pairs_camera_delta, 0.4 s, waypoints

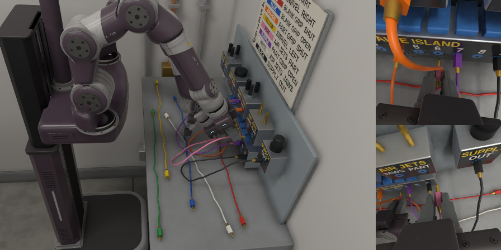R 152 31 1038, 49 59 64, 15 67 -73, 15. L 144 44 1242, 58 51 64, 7 75 -66, 15. Base. Camera 888, 9 -75 -65

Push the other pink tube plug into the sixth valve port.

R: position x=+0 y=-1 z=+0 grip=-15 | L: position x=+3 y=-2 z=+1 rotation rx=+0.0 ry=-0.1 rz=+0.1 grip=-14 | base forward=+0 left=+0 turn_left=+0.0
